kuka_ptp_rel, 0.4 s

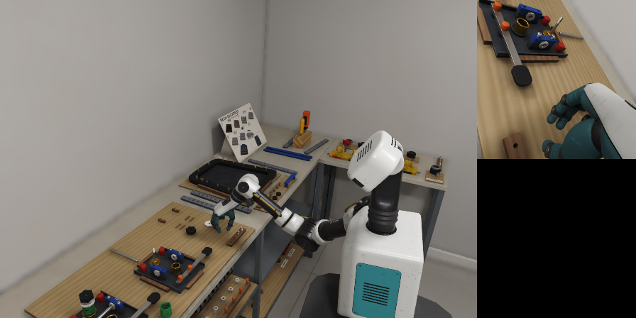R joints 39 26 84 46 -89 -32, 588 -346 876, 0 0 -100, 82 57 0, 21, tips 15 28 124, 24 65 126, 6 65 125, -10 40 66, -21 39 59. Torso joints 300. Base. Camera 57 801 1773, 35 -84 -42, -92 -39 2

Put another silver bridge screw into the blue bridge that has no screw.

PTP_REL {A1 -6.23, A2 9.02, A3 1.62, A4 9.49, A5 4.25, A6 -1.74}
GRIP(21.6)
